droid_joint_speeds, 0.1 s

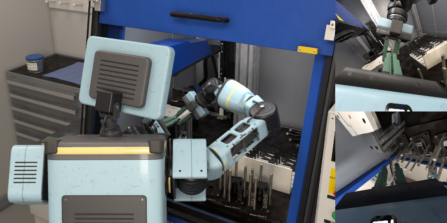R joints -37 127 65 92 -34 60 -123, 538 -202 249, 11 72 -68, -51 -55 -66, 22. L joints 74 -3 -59 112 -4 -59 2, 487 -185 272, 73 -69 1, -51 -55 -67, 2. Torso joints 446. Base. Camera -1247 -243 1083, 91 4 -41, 4 -100 -2

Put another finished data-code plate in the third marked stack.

[0.04, -0.04, 0.00, -0.02, 0.01, 0.08, -0.01, 0.80, 0.00, 0.00, 0.00, 0.00, 0.00, 0.00, 0.00, 1.00, 0.000, 0.000, 0.000, 0.00]
